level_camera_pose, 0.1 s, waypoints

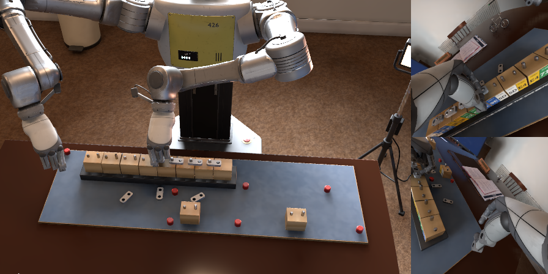R -393 979 833, 0 100 0, 51 0 -86, 14, tips 16 29 122, 18 72 124, 7 47 80, -11 44 71. L -131 1031 891, 0 100 -4, 6 4 100, 6, tips 17 -35 122, 19 -64 124, 7 -49 68, -11 -46 60. Base. Camera 1116, 0 72 69, 100 -1 0
R402745458500600500551500414014t500500500i500500500m500500500r500500500 L467758473500600496506504600006t500500500i500500500m500500500r500500500 B500500500

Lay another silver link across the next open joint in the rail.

Rr500500499 L467759473500600495507505600000t500497499i501503499m500501500
